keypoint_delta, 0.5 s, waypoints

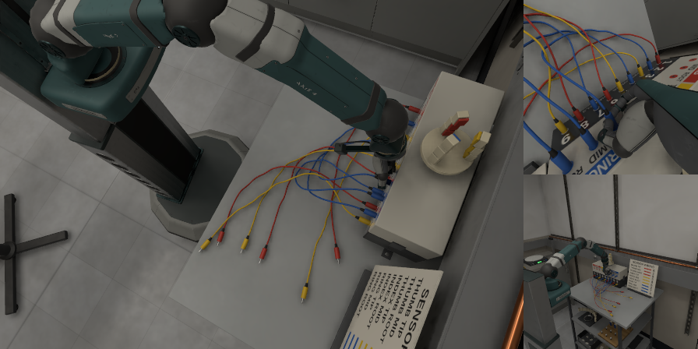R 176 814 231, 7 75 -66, 32 60 73, 0, tips 20 36 105, 18 58 107, 7 45 62. Base. Camera 945, -13 94 31, 99 13 0

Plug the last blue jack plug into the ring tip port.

R499501501496493494503504506t501494501i500506500m500500500 B500500501
